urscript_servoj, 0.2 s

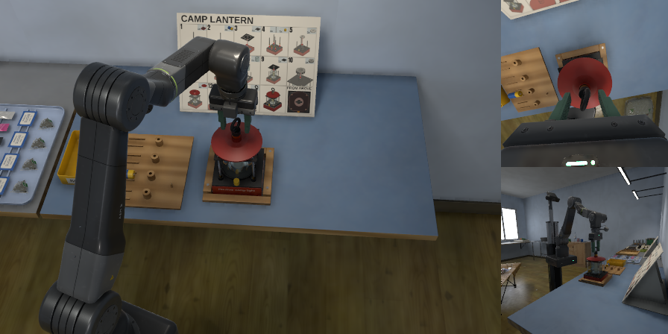R joints 0 44 66 0 71 169, 646 -65 998, 0 0 -100, 19 -98 0, 52. Torso joints 462. Camera -192 -496 2067, 55 26 -80, 39 -92 -3
servoj([0.0005, 0.7611, 1.1443, 0.0034, 1.2330, 2.9473])
rq_move(135)
set_torso([0.462])

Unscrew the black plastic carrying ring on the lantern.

servoj([0.0011, 0.7621, 1.1431, 0.0035, 1.2348, 2.9476])
rq_move(228)
